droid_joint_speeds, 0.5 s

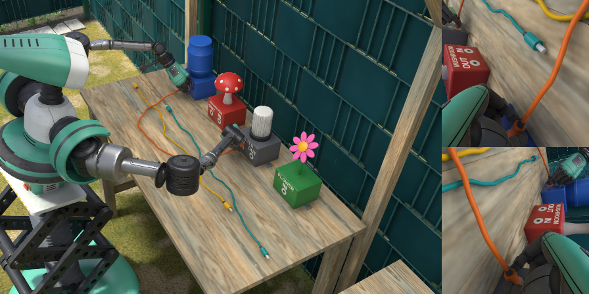R joints 110 61 -112 89 118 -32 -84, 639 -266 40, 57 -11 -81, 14 99 -4, 3, tips 16 35 123, 16 61 125, 7 45 63, -10 43 56, -22 42 50. L joints 106 32 -108 56 127 -49 -103, 718 179 37, 56 11 -82, 16 96 23, 1, tips 17 -36 123, 16 -60 125, 7 -45 63, -10 -43 56, -22 -41 51. Torso joints 182. Base. Camera -359 -1238 1235, 52 55 -65, 76 -65 5

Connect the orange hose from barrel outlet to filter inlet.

[-0.46, 0.09, 0.46, -0.15, 0.70, -0.03, -0.65, 1.00, 0.005, -0.001, 0.001, 0.000, 0.000, 0.000, 0.000, 0.000, 0.000, 0.000, 0.000, 0.000, 0.000, 0.000, 0.000, -0.40, -0.15, 0.67, -0.72, 0.41, -0.47, -0.49, 1.00, 0.000, 0.000, 0.000, 0.000, 0.000, 0.000, 0.000, 0.000, 0.000, 0.000, 0.000, 0.000, 0.000, 0.000, 0.000, -0.001, 0.000, 0.000, 0.000]
